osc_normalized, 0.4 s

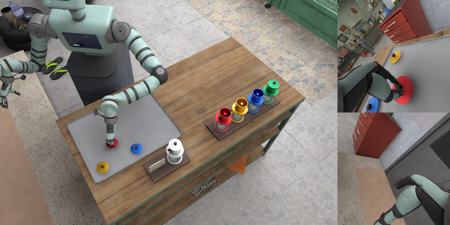R 425 -367 794, 0 0 -100, 94 -33 0, 81, tips 13 -10 103, 18 89 104, 3 90 105. L 616 242 797, 0 0 -100, -99 -16 0, 3, tips 13 -26 104, 14 -47 105, 5 -37 56. Base. Camera 1207 591 1961, -57 -6 -82, -12 99 0

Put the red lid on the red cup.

[0.000, 0.000, 0.000, 0.000, 0.000, 0.000, -1.00, 0.000, 0.000, 0.000, 0.000, 0.000, 0.000, 0.000, 0.000, 0.000, -0.150, 0.493, 0.232, -0.003, -0.006, 0.236, 0.99, 0.007, -0.004, 0.000, 0.000, 0.000, 0.000, 0.000, -0.004, -0.009, 0.000, 0.000, 0.000]
